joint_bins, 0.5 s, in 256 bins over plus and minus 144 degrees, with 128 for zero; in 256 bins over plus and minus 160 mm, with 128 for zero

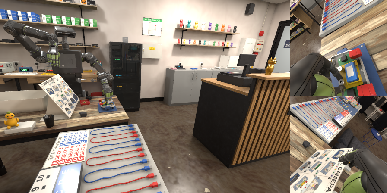R joints 142 24 -114 115 95 -69 87, 424 -45 1106, 0 0 -100, 100 0 0, 96, tips 15 -12 123, 21 106 124, 4 106 125, -13 107 122, -28 104 102. L joints 32 37 -25 94 25 -77 34, 562 310 804, -1 0 -100, -98 -20 1, 0, tips 14 -37 123, 17 -60 124, 6 -44 69, -9 -40 62, -21 -39 55. Torso joints 380. Base. Camera 1747 137 1244, -86 40 -32, 41 91 4

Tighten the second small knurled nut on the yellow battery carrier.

128 128 128 128 128 128 128 255 128 128 128 128 128 128 128 128 128 128 128 128 128 128 128 136 132 125 112 165 133 71 0 128 130 129 128 127 128 128 128 125 128 128 126 128 127 126 128 128 128 128
